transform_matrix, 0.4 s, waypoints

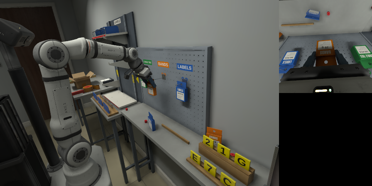R 532 174 262, 48 9 -87, -17 98 0, 63. Base. Camera 170 -624 543, 32 88 -35, 92 -38 -13
matrix: -0.858 -0.174 0.483 0.532 -0.152 0.985 0.085 0.174 -0.490 0.000 -0.871 0.262; gripper: 0.063
base: 0.000 0.000 0.000

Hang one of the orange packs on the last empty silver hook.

matrix: -0.859 -0.136 0.494 0.540 -0.117 0.991 0.069 0.173 -0.499 0.002 -0.867 0.264; gripper: 0.060
